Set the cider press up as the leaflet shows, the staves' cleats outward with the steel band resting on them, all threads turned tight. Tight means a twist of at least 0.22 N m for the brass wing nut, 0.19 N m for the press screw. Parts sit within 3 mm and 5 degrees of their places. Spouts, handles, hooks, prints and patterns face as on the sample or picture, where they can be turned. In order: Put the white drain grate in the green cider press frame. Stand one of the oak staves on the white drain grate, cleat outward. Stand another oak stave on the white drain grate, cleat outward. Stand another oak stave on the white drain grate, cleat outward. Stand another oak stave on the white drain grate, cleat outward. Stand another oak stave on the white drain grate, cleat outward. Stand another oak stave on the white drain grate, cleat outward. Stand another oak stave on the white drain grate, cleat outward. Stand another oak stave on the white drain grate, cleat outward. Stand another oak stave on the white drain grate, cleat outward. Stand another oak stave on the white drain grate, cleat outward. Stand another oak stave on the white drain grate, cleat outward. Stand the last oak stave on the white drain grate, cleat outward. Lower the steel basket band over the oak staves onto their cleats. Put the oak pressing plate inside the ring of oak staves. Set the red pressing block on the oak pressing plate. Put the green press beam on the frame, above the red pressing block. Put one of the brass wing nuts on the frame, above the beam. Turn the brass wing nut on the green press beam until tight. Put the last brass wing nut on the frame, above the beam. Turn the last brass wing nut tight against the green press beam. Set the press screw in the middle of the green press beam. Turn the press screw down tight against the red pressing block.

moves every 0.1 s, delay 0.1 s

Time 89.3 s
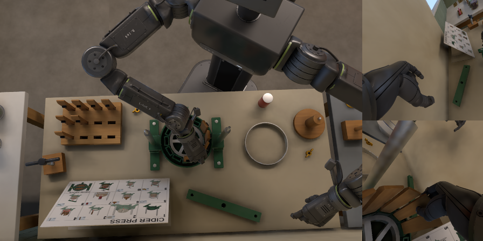C578 R513778276501598482561485422008t514533602i520553604m504552602r492533554l482533550e436720340 L583724232492599494576511564032t513491604i513430606m505464562r491466556l482468550e654711297

R500501501500500501500t500505499i500498500m500497499
R499499501t500501500i500499500m500499500
R500488501t500499500i500501500m500501500
R500475501t500499500i500502500m500501500
R500461502499501500500t500498500i500503500m500502500
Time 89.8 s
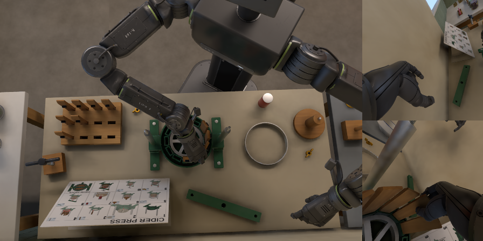C578 R513774276500598482561486422011t514531603i520554604m504553603r492533555l482533550e436718340 L583724232492599494576510564032t513491604i513430606m505464562r491466556l482468550e654711297

R499450502500502501500t500498500i500503500m500503500
R495437503500505501500t500495500m500503500e497455503
R489427504501507502500t499492501i500502501m501503502e496445508
R479423507501508502500t499492501m501503502e492444519
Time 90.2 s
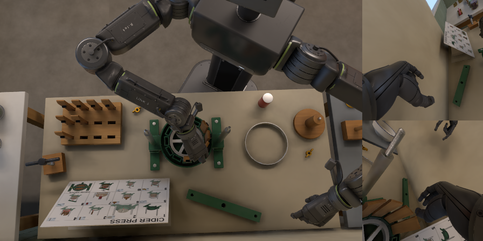C578 R511756276498598482557486419018t514527603i520557604m504556603r492533555l482533550e434705341 L583724232492599494576511564032t513491604i513430606m505464562r491466556l482468550e654711297

R467426510501508503500t499493501i500502501m501503502r500500501e488449530
R452439514501508503500m501502501e482462543
R438454518501508503500e478476553
R426474521502509502500e475493561
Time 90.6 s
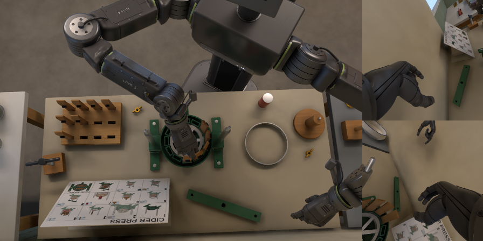C578 R498734279493598483550489414027t513520604i520559605m505559605r492533555l482533550e429691353 L583724232492599494576511564032t513491604i513430606m505464562r491466556l482468550e654711297

R419490523502509502500m500501500e476504565
R416504524502509502500e479513566
R415512525502509503500e484516564
R416520527502509503500
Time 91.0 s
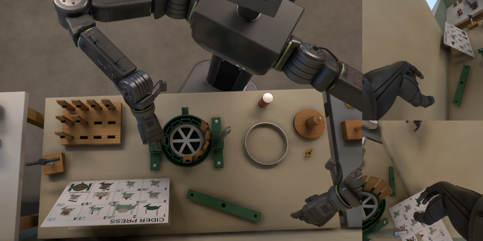C578 R471733286490598486542491410028t513520604i520559605m505560605r492533555l482533550e421694374 L583724233492599494576511564032t513491604i513430606m505464562r491466556l482468550e654711297

R417525528502509503500
R419530529502509503500
R421534530502509503500
R423537530502509503500
